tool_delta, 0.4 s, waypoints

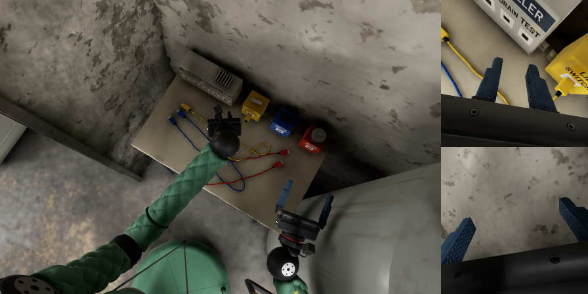R 245 1008 81, 34 -21 92, 93 17 -31, 110. L 15 1285 378, -3 75 66, 100 0 4, 32. Base. Camera 1380, 0 98 20, 100 0 0

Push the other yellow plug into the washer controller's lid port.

R500499500 L511427529536500459500 B500500500
